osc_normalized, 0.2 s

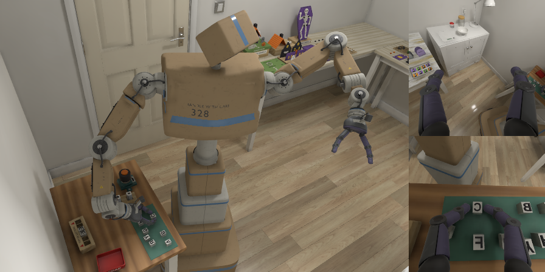R 282 -278 24, -27 65 -71, 93 38 0, 25, tips 0 -21 146, 0 21 147. L 378 468 455, 81 -32 -50, -23 -95 23, 126, tips 0 75 146, 0 -74 147. Base. Camera 1097 -245 1229, -73 15 -66, 14 99 7

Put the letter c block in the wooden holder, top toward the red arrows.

[0.001, 0.002, -0.002, 0.000, 0.000, 0.000, 0.77, 0.000, 0.007, 0.000, 0.000, 0.000, 0.000, 0.000, 0.000, 0.000, 0.000, 0.000, 0.000, -1.00, 0.000, 0.000, 0.000, 0.000, 0.000, 0.000, 0.000, 0.000, 0.000]
